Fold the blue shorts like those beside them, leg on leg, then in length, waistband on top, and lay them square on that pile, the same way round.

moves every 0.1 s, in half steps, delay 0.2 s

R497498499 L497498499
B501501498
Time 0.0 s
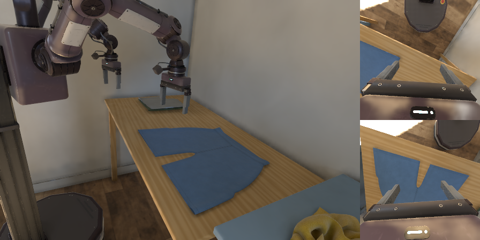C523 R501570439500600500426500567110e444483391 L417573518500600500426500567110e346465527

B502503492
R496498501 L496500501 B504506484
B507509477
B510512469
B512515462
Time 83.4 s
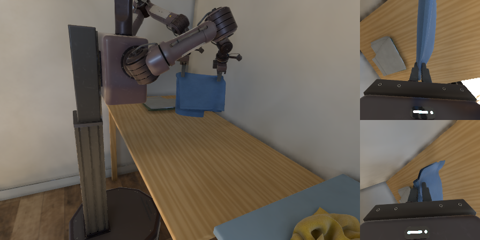C523 R559558555507588546502546411010e533491448 L506558554499598517502517402007e441471576

B500548572
B500546568
B500541562
B500537556
B500532548
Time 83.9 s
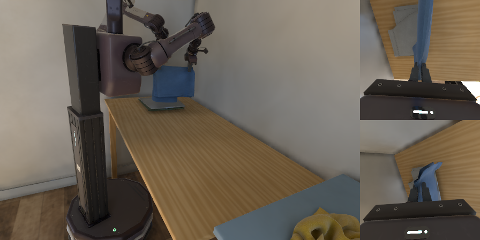C523 R517558612494588546527546415010e522491502 L467558596495598516529517406007e398471598

B501527540
B501521531
B501514522
B500508512
hold
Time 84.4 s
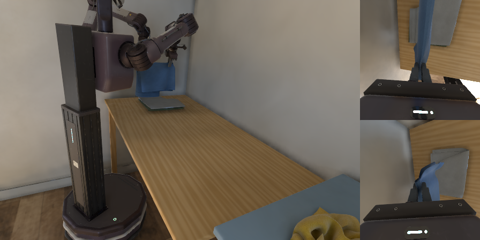C523 R483558639486588545541546421009e508491533 L437558615492599515545517413007e369471606

hold
hold
hold
hold
hold
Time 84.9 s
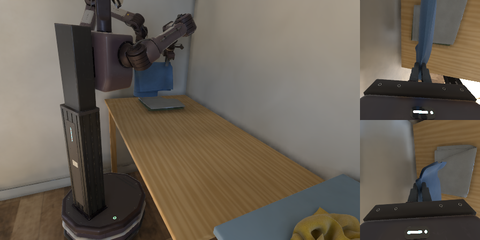C523 R480558642485588545543546422009e506491536 L434558617491598515547518414007e366471606

hold
hold
hold
hold
hold
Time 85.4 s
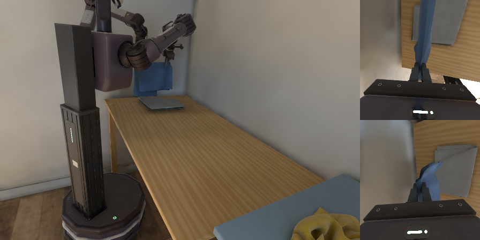C523 R479558642485588545543546422009e506491536 L433558617491598515547517414007e366471606

hold
hold
hold
hold
hold
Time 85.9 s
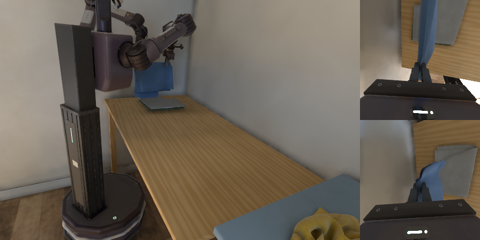C523 R480558642485588545543546422009e506491536 L434558617491598515547517414007e366471606

hold
hold
hold
hold
hold
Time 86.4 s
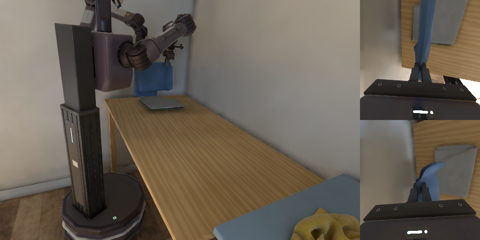C523 R480558642485588545543546422009e506491536 L434558617491598515547518414007e366471606

hold
hold
hold
hold
hold
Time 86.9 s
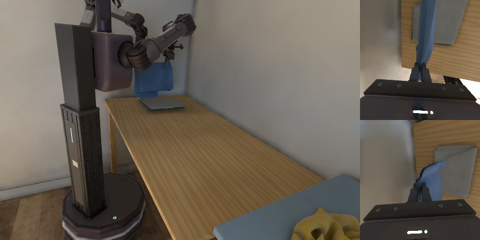C523 R480558642485588545543546422009e506491536 L434558617491598515547518414007e366471606

hold
hold
hold
hold
hold
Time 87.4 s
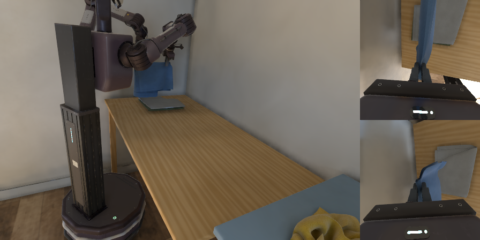C523 R480558642485588545543546422009e506491536 L434558617491598515547518414007e366471606

hold
hold
hold
hold
hold
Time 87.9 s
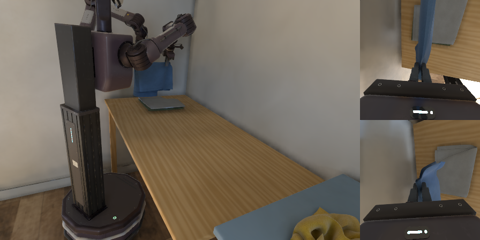C523 R480558642485588545543546422009e506491536 L434558617491598515547518414007e366471606

hold
hold
hold
hold
hold
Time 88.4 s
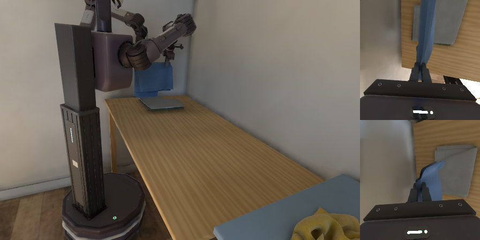C523 R480558642485588545543546422009e506491536 L434558617491598515547518414007e366471606

hold
hold
hold
hold
hold
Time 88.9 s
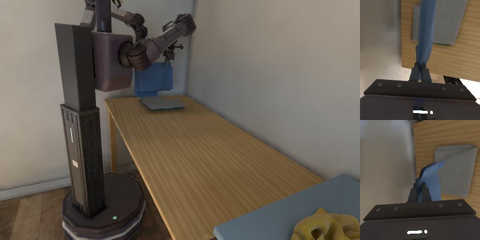C523 R480558642485588545543546422009e506491536 L434558617491598515547518414007e366471606

hold
hold
hold
hold
R499498503 L499500503
R499500509 L499500509
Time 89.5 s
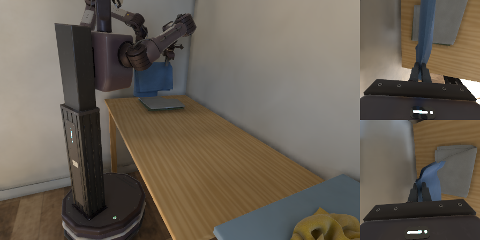C523 R480558642485588545543546422009e506491536 L434558617491598515547518414007e366471606

R499500515503500501500 L499500515503500501500
R501500519504502501500 L499500520
R500500523 L498500524503500501500
R500500530504500501500 L498502530505500502500
R500502536506500500500 L499504537
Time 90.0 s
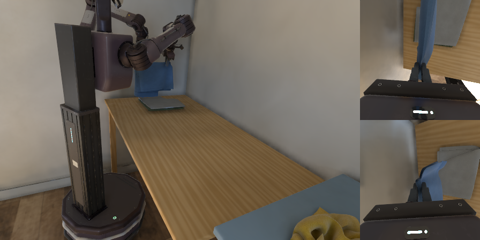C523 R480559646485588546542548423009e505492538 L434558621491598516547519414007e366471606

R501504538506502500500 L500502540505500502500
R500502540504502501500 L500502540505500502500
R500500540506502500500 L500502540505500502500
R500502540506502500500 L498502541505500502500
R500502540506502500500 L498502541505500502500
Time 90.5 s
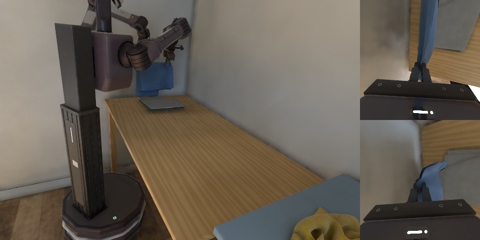C523 R480560657485586549541551424009e501495545 L434560632489597520546523414007e369472607

R500502540506502500500 L500502540505500502500
R501500538506502500500 L500502540505500502500
R502502533504502501500 L500502536505500502500
R501502532504502501500 L498502530
R501500525504502501500 L499500526504500501500e516502498
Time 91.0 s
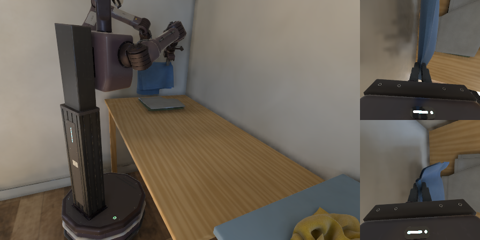C523 R480561669486583554539555426009e495499553 L434561645487596524545528415007e373474608

R499498520504502501500 L499500522
R500498513 L500498513503502501500
R501500508 L501498508
R501500504502500499500 L499498504503500501500
R501498497
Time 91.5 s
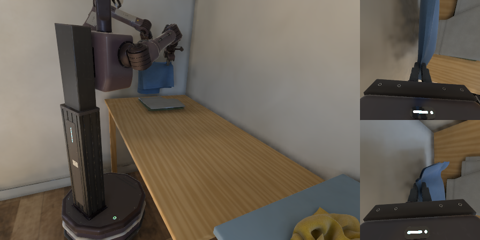C523 R480562676486582556538557427009e489503558 L434562651486595527544530416007e375474608

hold
hold
R501496496
hold
L501498496
L500498494
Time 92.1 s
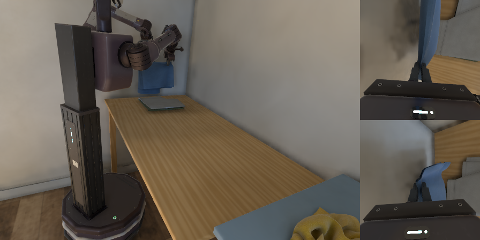C523 R480562676486581556538557427009e489504559 L434562652486595527544531416007e375474608

hold
hold
hold
hold
hold
hold
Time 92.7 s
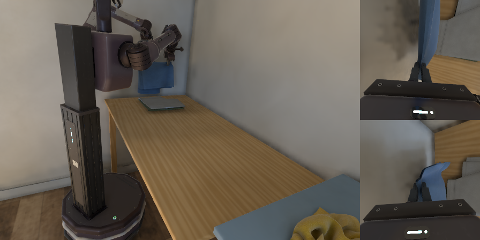C523 R480562676486581556538557427009e489504559 L434562652486595527544531416007e375474608

R502502493 L502502493
R505508490 L503508490
R506514487 L503514486
R507518485 L506518483
R510524479 L510524479
R513530476503500501500 L511528479
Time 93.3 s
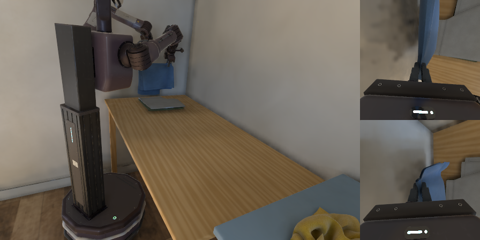C523 R481564675486581556538557427009e491504558 L435564650486595527544531416007e376475609

R514532474 L510530475501500502500
R513530472 L511528472
R515526471 L513526472503498501500
R514524469e520504486 L512524470
R514522467 L514522467
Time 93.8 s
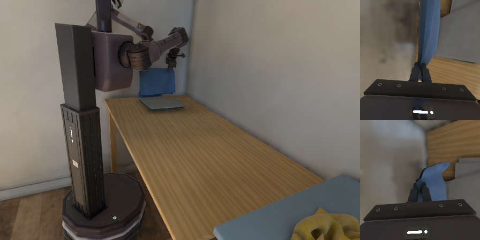C523 R485573669485581557538558428009e499506553 L439573644485595528544532416007e380478611

R516520467 L516520467
R517520466 L516520467
R517520466 L516520467
R516520467 L515520465
R516520467 L514520467
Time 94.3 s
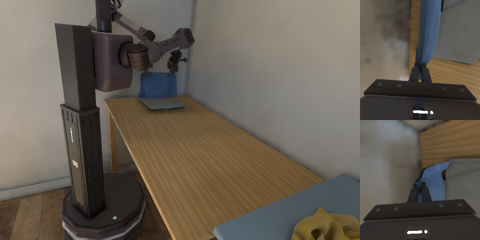C523 R489579660485581557538558428009e507507547 L443579636485595528545532416007e385480611

R516520467 L514520467
R514522469 L514522469
R513524472 L512524470
R513524472 L511524472
R510522475 L511520477
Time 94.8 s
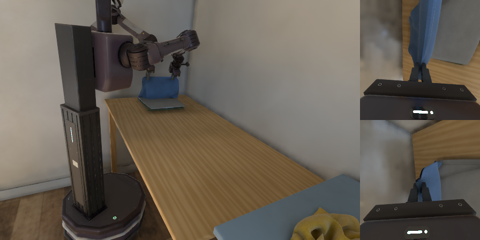C523 R494586652485581557538558428009e514508540 L447586628485595528544532416007e391483611

R508518480 L508518480e525508493
R505512485 L503512484
R503508490 L500506489
L500504494
R499500498
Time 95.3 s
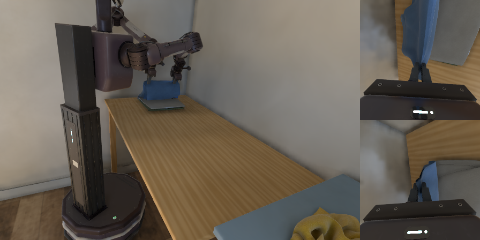C523 R496591647485581557538558428009e517511536 L450591622485595528545532417007e397485610

hold
hold
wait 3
R501500496 L499502496
R503504490 L501506491503500501500
R504510488 L503510486
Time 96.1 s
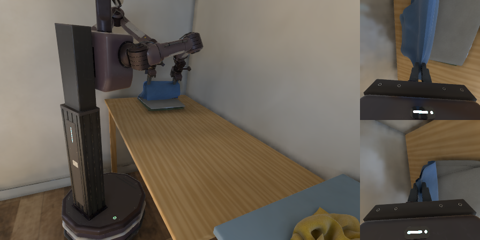C523 R497592646485581557538558428009e518511535 L450591622485595528545532416007e397486610

R506514483 L506514483
R510518479 L508518480
R511522477499500498500e505504492 L509522478
R510522475 L510524475
R510522475 L509524473
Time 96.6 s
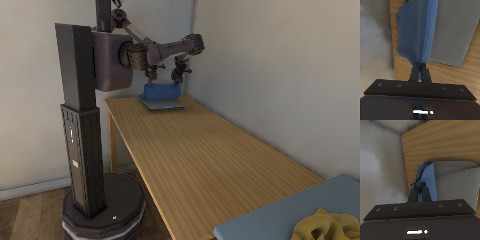C523 R499596642485581557538558428009e520513532 L453596618484594529544533417007e401488609

R512524474 L509524473
R512524474 L510524475
R512522474 L510522475
R510522475 L507524474
R510522475 L508524476502502499500
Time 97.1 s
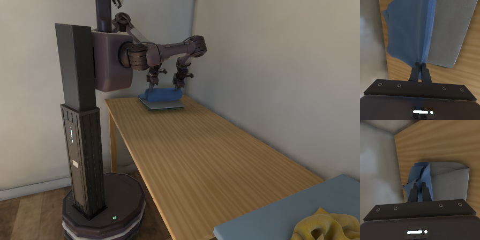C523 R502603636486581557538558428009e523514528 L456603611484594529544533417007e408493607

R510524475 L508524476
R510524475 L510524475
R511524477e510524486 L510524475
R511524477e510528486 L508524476
R511524477 L508526476
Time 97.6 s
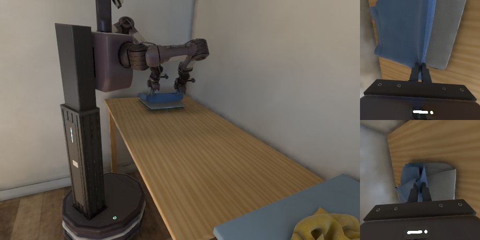C523 R506610629486581557538558428009e525518523 L459610605485594530543534417007e414498605

R510524475 L508526476501498502500e524532491
R511524477 L509524478e522540496
R508520480 L507520478500500500500e516534498
R506516483 L505516483
R504510488499502498500 L504512488
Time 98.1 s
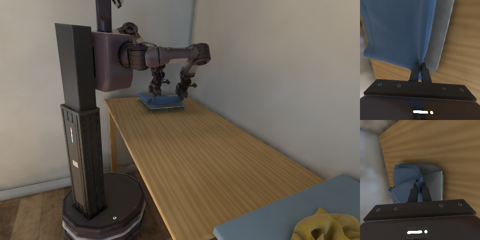C523 R509617623486581557538558428009e528522518 L463617599483594531544535417007e420506602

R503508490e502516495 L501508491
L498504494
R499500498
R498496501500500500500
hold
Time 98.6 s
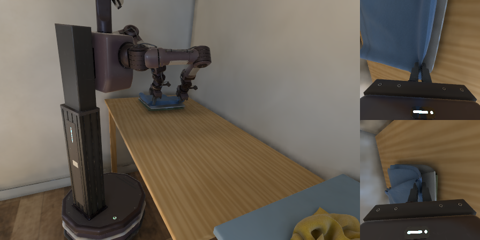C523 R510620620486581557538557427009e529525516 L464620596484594531544535417007e422510601

hold
R501498497 L499498496
R501498496 L500498494
R502498493 L500498494
R502498493 L499498492
R502498493 L501500491
R500498494500500500536 L500500494500500500538
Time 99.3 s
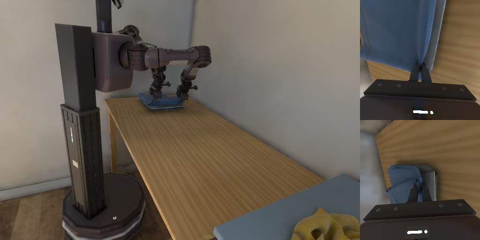C523 R511620620486581557538557427009e529525515 L464620596484594531544535417007e423510600

hold
hold
L497498499
hold
hold
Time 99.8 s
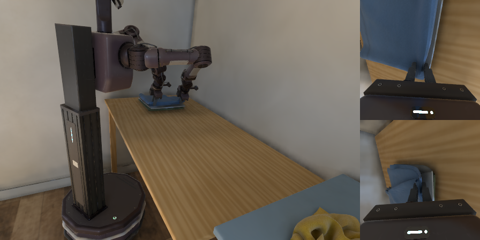C523 R511620619486581557538557427009e529525514 L465620594484594531543535417027e423510600

hold
hold
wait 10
R496498501 L496500501
hold
hold
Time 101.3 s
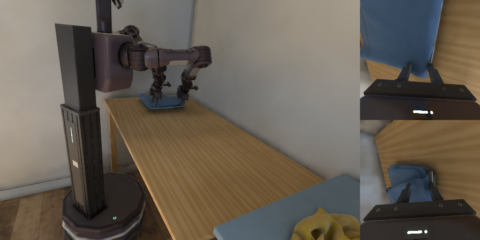C523 R511620619486581557538557427045e529525514 L465620594484594531544535417045e423510600

L496498499
hold
hold
R499494496 L499494498
R502490493499500498500 L501490496499500498500
R502482489 L502484493
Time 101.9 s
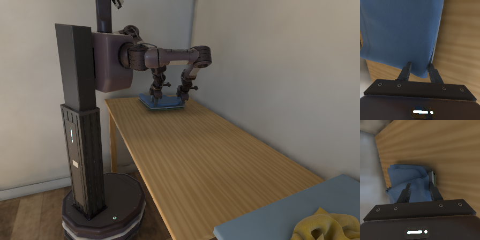C523 R511620619486581557538557427045e529525514 L464620595484594531544535417045e423510600

R505476485499502498500 L501478491497500499500
R507470485499502496500 L500470489495500498500
R507468485 L503466490
R508464486499500496500 L503464490497500497500
R507464485497500497540 L503464490495500498540
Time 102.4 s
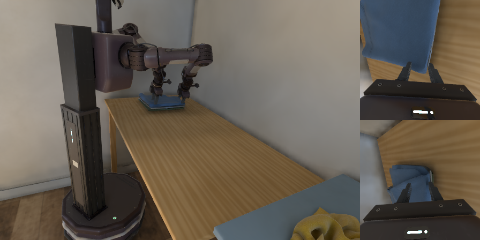C523 R513614615488582556539556427045e530523510 L466614593485595528544532416045e421507601

R506460487499502496540 L502462493495500498540
R507460489499502496540 L502460493497500497540
R507458489497502497540e498478490 L502458493497500497540e492472495
R507456491499500496540e497476492 L502456493495500498540e490464489
R508456493499500496540 L502456495496500499537e488462485
